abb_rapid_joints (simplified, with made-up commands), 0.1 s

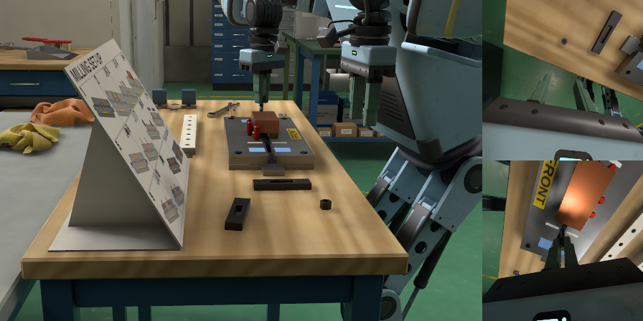R joints 123 25 -102 125 -87 79 162, 348 -63 104, 0 -1 -100, 89 46 0, 8. L joints 128 95 -94 137 97 -98 42, 301 404 162, 0 0 -100, 0 -100 0, 44. Torso joints 431. Base. Camera 734 1282 375, -23 -93 -30, -97 24 2
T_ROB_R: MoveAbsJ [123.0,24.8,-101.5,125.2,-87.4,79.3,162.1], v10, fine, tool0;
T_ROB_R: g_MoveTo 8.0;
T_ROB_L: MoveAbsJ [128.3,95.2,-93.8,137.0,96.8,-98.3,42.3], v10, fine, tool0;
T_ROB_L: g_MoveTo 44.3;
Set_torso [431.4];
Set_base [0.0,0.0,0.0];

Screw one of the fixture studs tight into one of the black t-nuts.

T_ROB_R: MoveAbsJ [123.1,24.8,-101.4,125.2,-87.3,79.4,162.1], v10, fine, tool0;
T_ROB_R: g_MoveTo 23.0;
Set_base [0.0,0.1,0.0];
